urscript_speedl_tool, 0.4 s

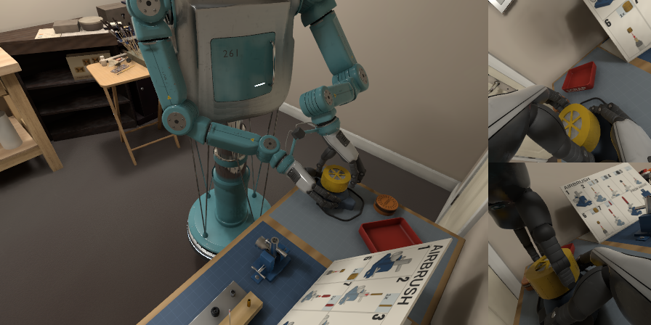R 271 623 597, 91 41 2, 2 0 -100, 84, tips 16 -2 125, 22 94 126, 5 99 126. L 275 568 598, 1 100 0, -83 0 56, 86, tips 15 4 124, 21 -97 125, 4 -97 125. Base. Camera 656, 1 66 75, 100 -2 0

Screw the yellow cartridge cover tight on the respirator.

speedl(in_tool([0.000, 0.000, 0.000, 0.00, 0.00, 0.00]), a=5) # right
rq_move(71) # right
set_thumb([0.000, 0.000, 0.000]) # right
set_index([0.000, 0.000, 0.000]) # right
set_middle([0.000, 0.000, 0.000]) # right
speedl(in_tool([0.000, 0.000, 0.000, 0.00, 0.00, 0.00]), a=5) # left
rq_move(101) # left
set_thumb([0.001, -0.028, 0.002]) # left
set_index([0.000, 0.018, 0.001]) # left
set_middle([0.000, 0.017, 0.000]) # left
set_base([0.000, 0.000, 0.000])
